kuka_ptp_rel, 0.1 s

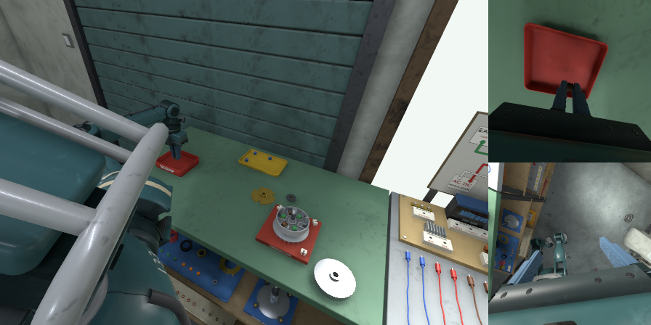R joints -15 133 38 94 -46 101 -151, 384 -318 322, 0 0 -100, 0 -100 0, 110. L joints 81 129 -84 87 95 -89 10, 88 698 71, 1 1 -100, 78 -63 0, 12. Torso joints 334. Base. Camera 202 -155 633, 17 80 -58, 98 -18 4

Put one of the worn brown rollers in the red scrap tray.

L: PTP_REL {A1 0.36, A2 0.28, A3 -1.60, A4 1.25, A5 -0.22, A6 1.40, A7 0.83}
L: GRIP(0.0)
